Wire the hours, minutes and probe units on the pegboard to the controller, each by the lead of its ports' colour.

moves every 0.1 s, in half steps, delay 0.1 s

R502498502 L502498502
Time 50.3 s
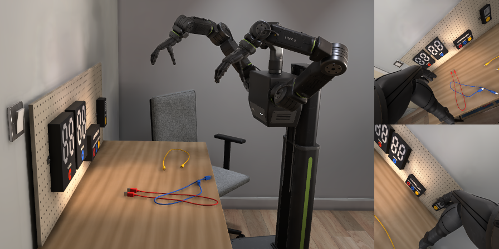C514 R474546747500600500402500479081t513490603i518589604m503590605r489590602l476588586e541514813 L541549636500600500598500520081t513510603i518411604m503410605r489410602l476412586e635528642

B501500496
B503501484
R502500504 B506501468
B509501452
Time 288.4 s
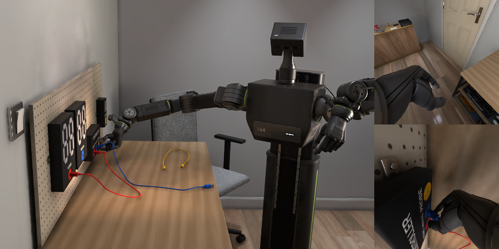C514 R410633699445504417505600501009t513524604i513554605m506537562r492534555l482533550e505593750 L601588560453584528511474596013t512479604i513443605m506464562r492466555l482468550e697543593

hold
hold
R502500500
R502504500
R500506500
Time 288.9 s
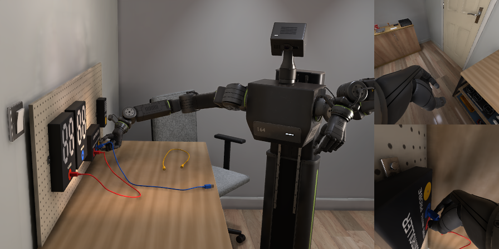C514 R410633698445504417505600501008t513524604i513554605m506537562r492534555l482533550e505593750 L601588560453584528511474596013t512479604i513443605m506464562r492466555l482468550e697543593

R500508502i500500499
R500510502i500501500
R502510500
R502508500
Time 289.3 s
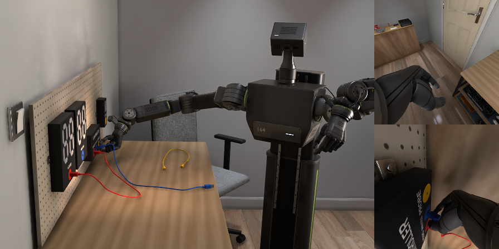C514 R409635699445504417505600501008t513524604i513553605m506537562r492534555l482533550e505594749 L601588560453584528511474596013t512479604i513443605m506464562r492466555l482468550e697543593

R502508500
hold
hold
hold
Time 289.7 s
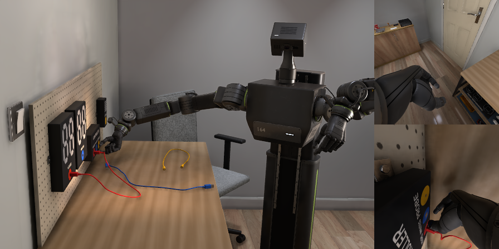C514 R409637698445504417505600501009t513524604i513554605m506537562r492534555l482533550e505594749 L601588560453584528511474596013t512479604i513443605m506464562r492466555l482468550e697543593

hold
hold
hold
hold
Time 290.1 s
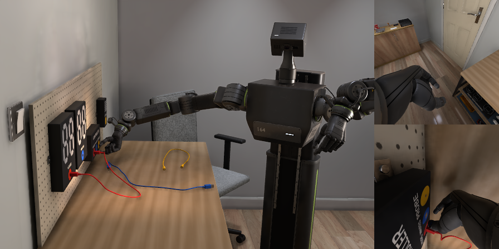C514 R409637698445504417505600501009t513524604i513554605m506537562r492534555l482533550e505594749 L601588560453584528511474596013t512479604i513443605m506464562r492466555l482468550e697543593

Rt500497500i500503500
hold
hold
hold
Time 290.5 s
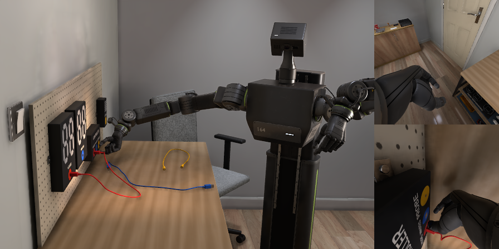C514 R409637698445504417505600501011t513522604i513556605m506537562r492534555l482533550e505594749 L601588560453584528511474596013t512479604i513443605m506464562r492466555l482468550e697543593

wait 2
R504498500
R506498502
R508498504
R509498509
R511498515e514508507
